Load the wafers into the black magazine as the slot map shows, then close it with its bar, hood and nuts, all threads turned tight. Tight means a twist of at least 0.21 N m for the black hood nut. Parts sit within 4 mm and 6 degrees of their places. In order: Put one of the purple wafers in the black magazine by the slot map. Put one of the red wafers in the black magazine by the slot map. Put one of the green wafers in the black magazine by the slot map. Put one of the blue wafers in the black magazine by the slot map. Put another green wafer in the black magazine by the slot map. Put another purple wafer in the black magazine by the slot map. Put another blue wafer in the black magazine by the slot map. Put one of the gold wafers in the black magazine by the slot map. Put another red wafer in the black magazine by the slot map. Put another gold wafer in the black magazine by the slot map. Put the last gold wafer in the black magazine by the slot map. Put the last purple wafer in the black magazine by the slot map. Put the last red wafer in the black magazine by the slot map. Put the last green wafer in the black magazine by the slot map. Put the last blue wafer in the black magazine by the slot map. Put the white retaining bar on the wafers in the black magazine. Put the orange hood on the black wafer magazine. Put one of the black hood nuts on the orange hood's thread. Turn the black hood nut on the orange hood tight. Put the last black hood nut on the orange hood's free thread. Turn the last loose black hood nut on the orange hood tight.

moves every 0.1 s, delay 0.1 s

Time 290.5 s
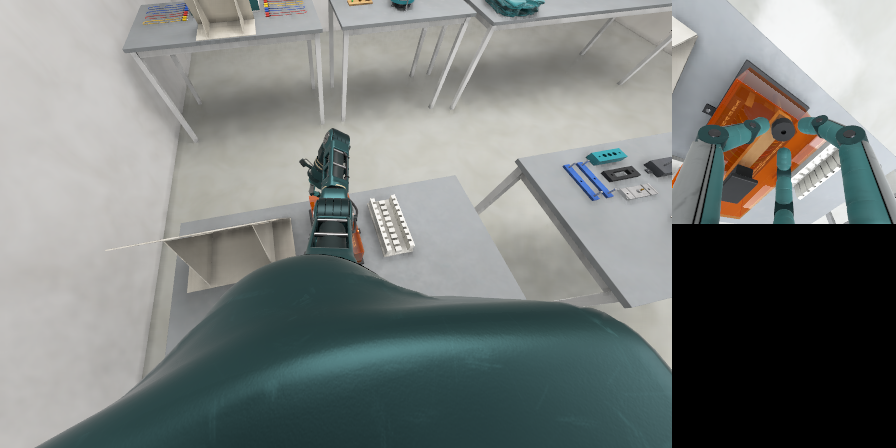C563 R491680374514599509584483552040t500472652i524514652m476514652e496612313

R501500499499445500500
R501499500500445500500
R500499500500445500500
R500499500500445499500
R500499500500445499500
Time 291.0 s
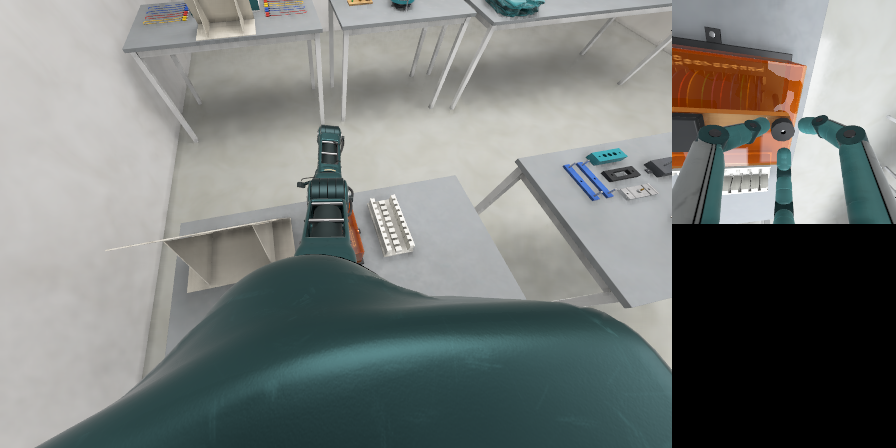C563 R491680374499599516499484599040t500472652i524514652m476514652e492605318

R500500500500446500500
R500501500500445500500
R500501500500445499500
R500500501500445499500
R500500501500446500500
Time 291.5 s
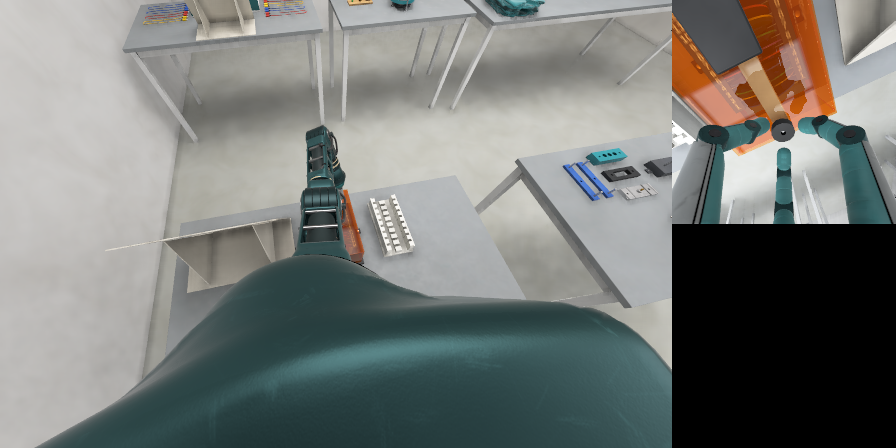C563 R491680374487599510421483559040t500472652i524514652m476514652e490611314

R500500501500445500500
R500500500501445500500
R499500500501445500500
R499500500500446500500
R500501501500446500500
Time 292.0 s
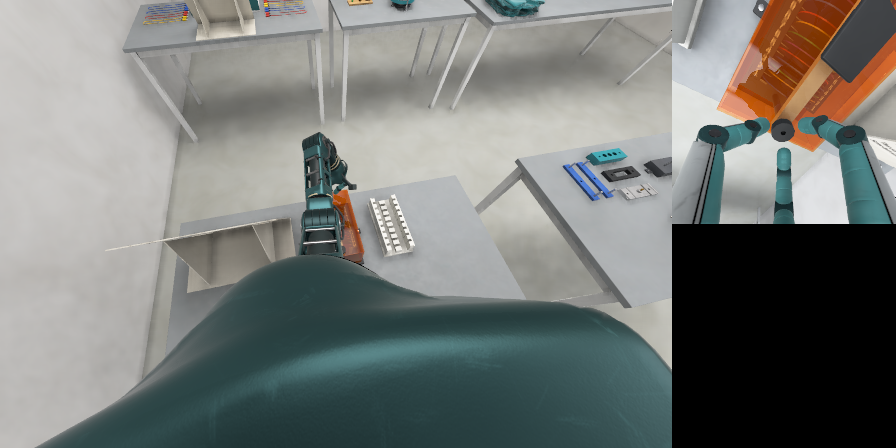C563 R491680374484599494409483463040t500472652i524514652m476514652e489621306

R500503501500447500500
R500503501500456500500
R500502500500469501500
R500502500500483501500
hold
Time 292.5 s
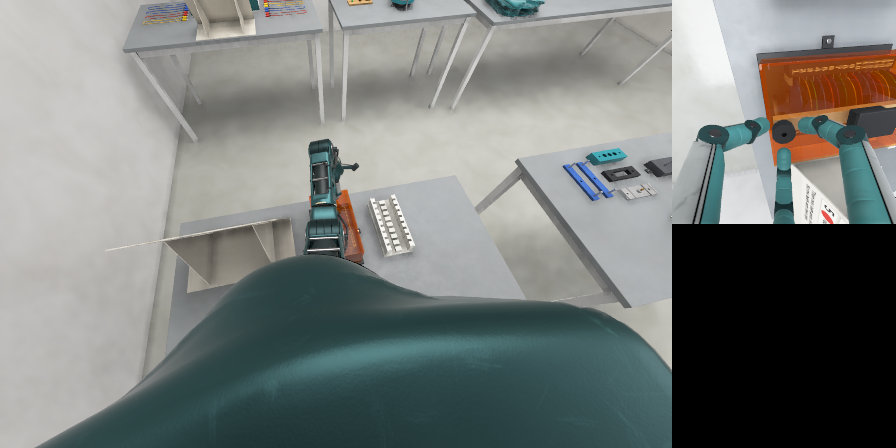C563 R491681375495598484470483406040t500472652i524514652m476514652e492625302

hold
hold
Rt500504500i496498500m504498500
hold
Rt500504500m504498500
Rt500504500i496498500m504498500
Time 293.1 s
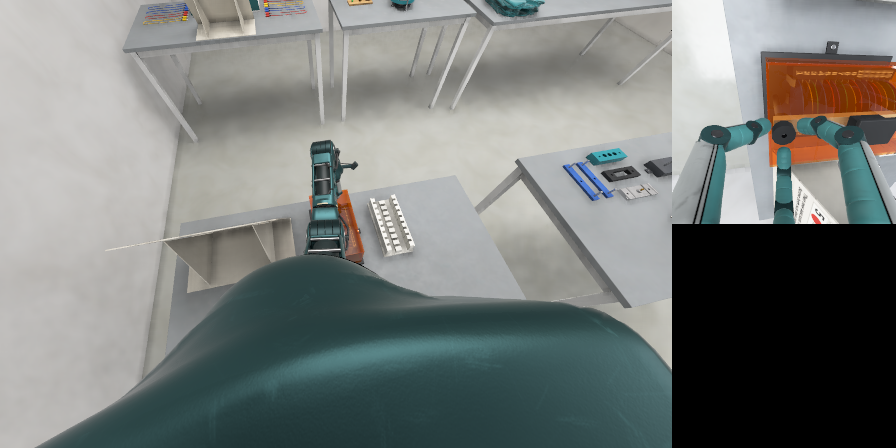C563 R491681375495598484472483406033t500475652i521512652m478512652e492625302

Rt500504500i496498500m504498500
Rt500504500i496498500m504498500
Rt500504500i496498500m501500500
Rt500504498i494497497m506496497
Rt500513494i483490491m517490491
Rt500519490i475486484m526485484
R500500500500506500500t500515492i480489488m520488488
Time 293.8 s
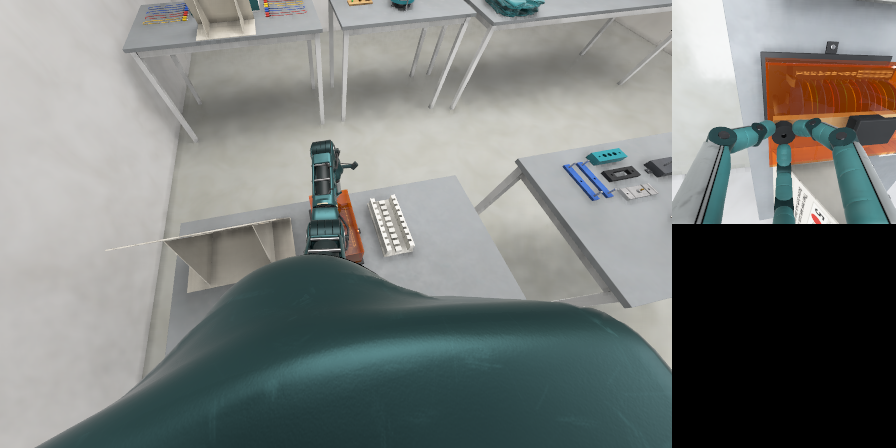C563 R491681375495598483472483406024t500480652i517510652m482510652e492625302

R501500500500517500500m519489489
R501500500500530500500t500517492i481489488m520488488
R501500499500543500500i480488488
R501500499500551500500t500519491i479488487m522487486
R501500499499554499500t500521489i476486484m524485484
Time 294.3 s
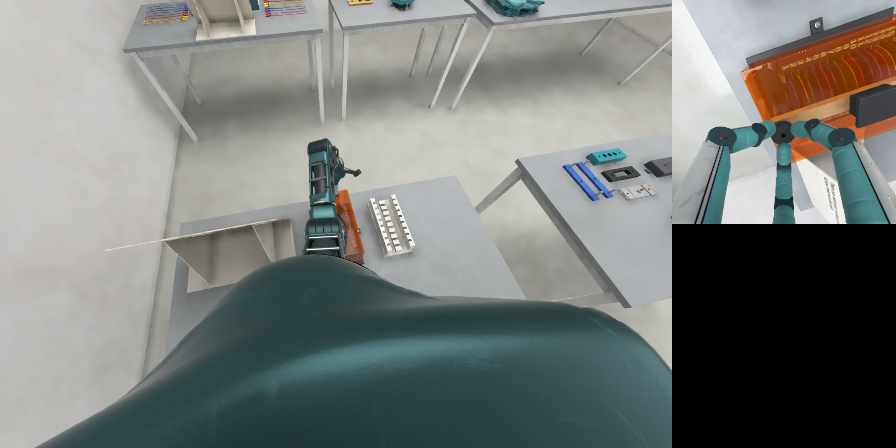C563 R491681374487598488429482432022t500480652i516509651m484510652e491623304

R501500499499554499500t500522488i475485483m526485482
R500500499500554500500
R500500498500554500500
R500502498499554500500
R500502499499554499500
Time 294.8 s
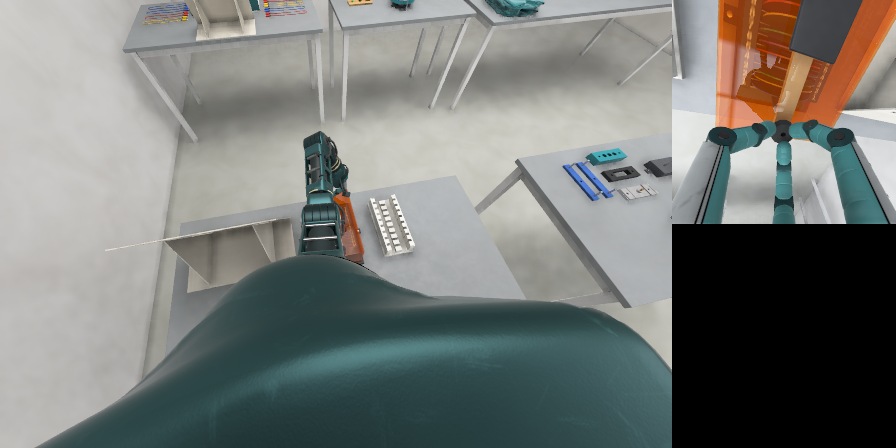C563 R491681375482598504403481514018t500480652i514508650m486508650e490617309

R500502499499554499500
R499502499499554500500
R499502499499554500500
R499502499499554500500
R499502499499554501500
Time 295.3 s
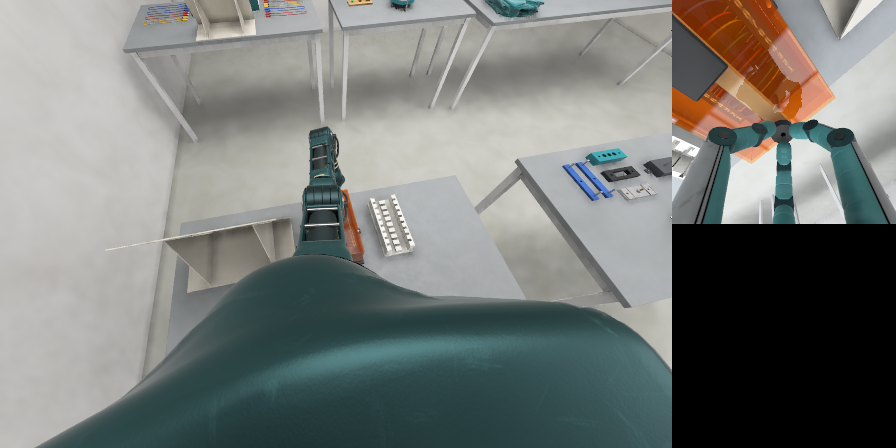C563 R491681375493598517460481590018t500480652i514508650m486508650e491609316

R499502500499554501500
R499502500499554501500
R499502500499554501500
R499502500500554501500
R499502501500555501500
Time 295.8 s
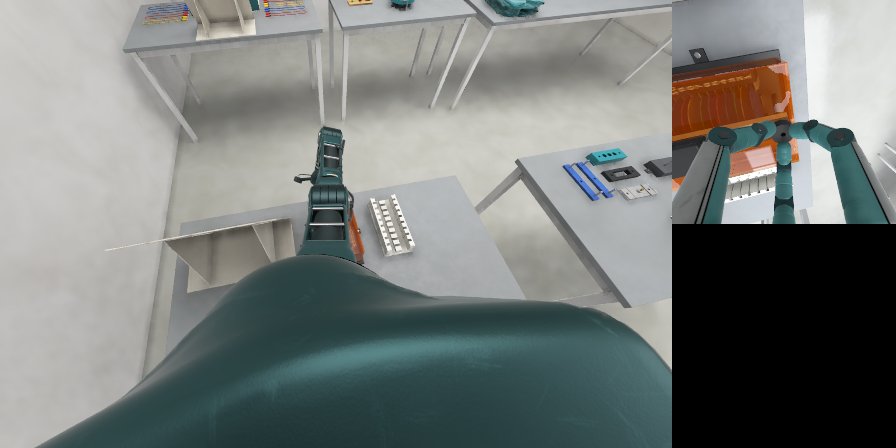C563 R491681374511598515553482583018t500480652i514508650m486508650e495609315

R500502501500555502500
R500502501500555502500
R500502501501555502500
R500502501501549502500
R500502500501538502500
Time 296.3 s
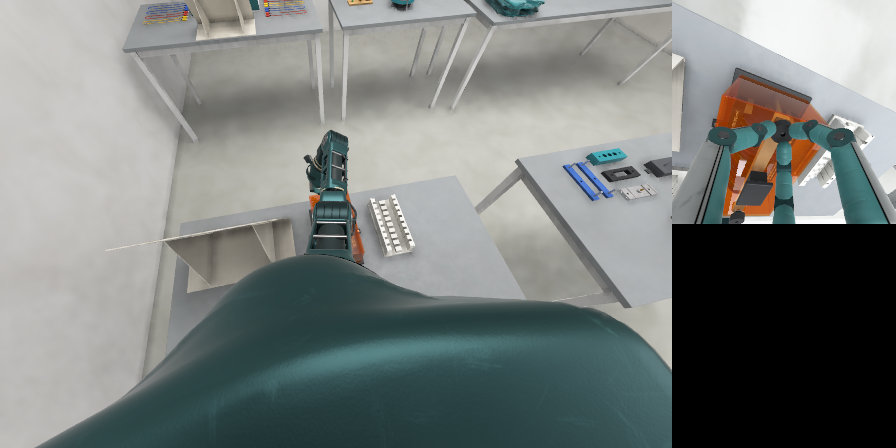C563 R491681374518598498598482491018t500480652i514508650m486508650e496619307

R500503501501525501500
R500503501501512501500
hold
R500503501501502501500
hold
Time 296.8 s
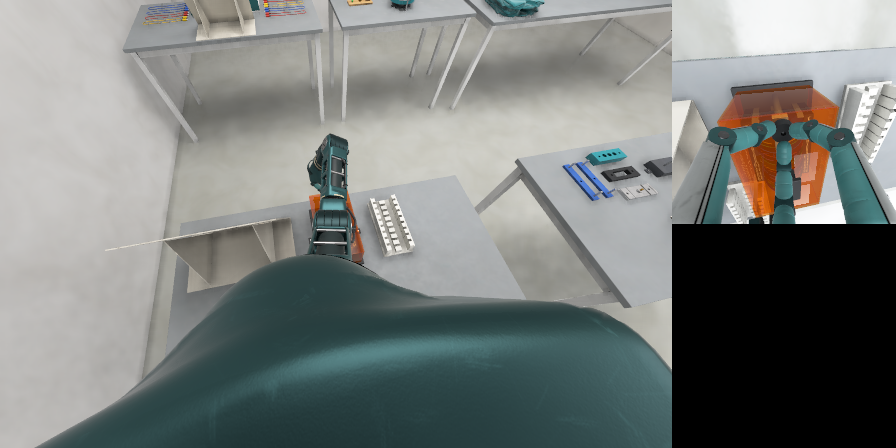C563 R491681375516598493591482463018t500480652i514508650m486508650e496621306

Rt500519489i480488486m520488486
Rt500508496i492495495m508496495
Rt500494500i507504501m492504501
Rt500489501i513507503m487508503
Rt500488501i515509503m484509503
Ri515509503m489507502
Rt500497500i505503500m496502500
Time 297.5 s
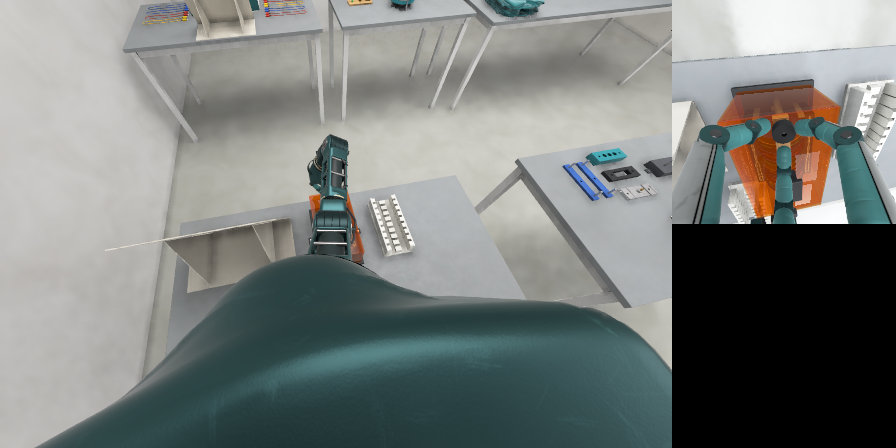C563 R491682374516598493591482462039t500471652i523513652m476514652e496621306

Ri501500500
R500494500t500501500i498499500
R500483500i498499500
R500471500
R500460500
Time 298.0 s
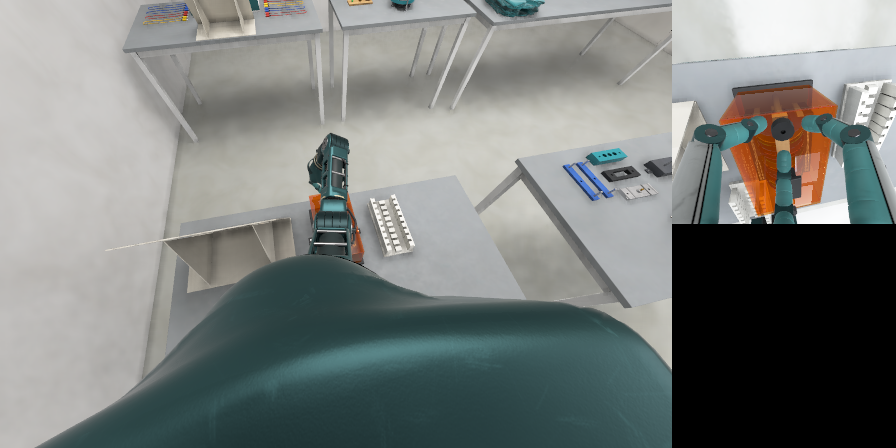C563 R491679374516599494591483462048t500468652i528516653m472516652e496621305

R500454500
R500453500
R500460500
R500471500
R500483501
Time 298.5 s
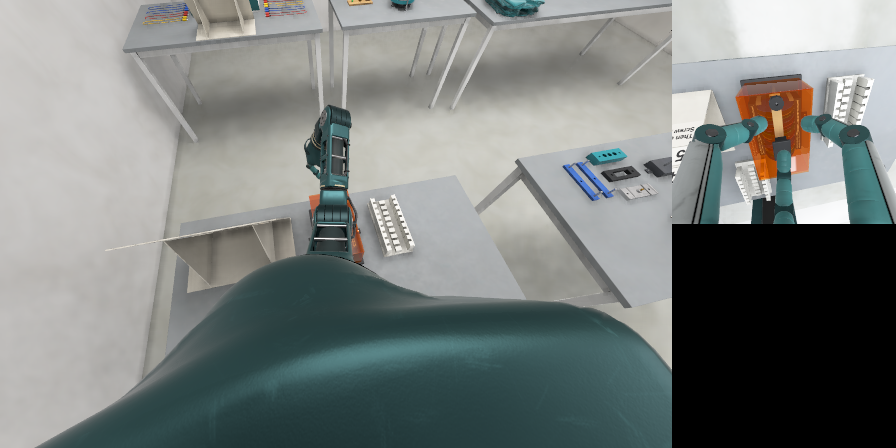C563 R491655374516599494591483462047t500469652i528516652m472516652e496617309

R500493500
hold
hold
hold
hold
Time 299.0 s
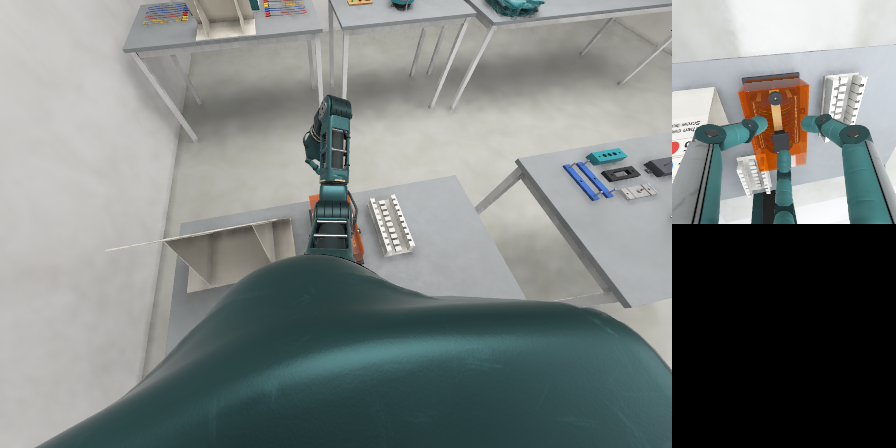C563 R491652374516599493591483462047t500469652i528516652m472516652e496616310

hold
hold
hold
hold
hold
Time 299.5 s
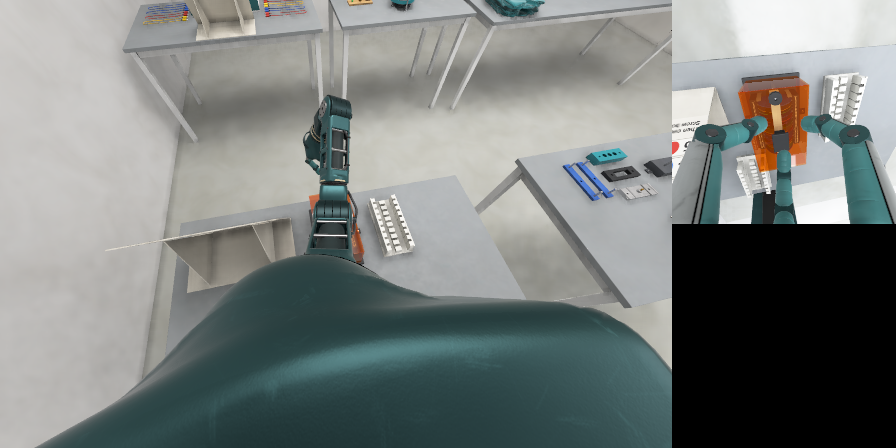C563 R491652374516599493591483462047t500469652i528516652m472516652e496616310

done
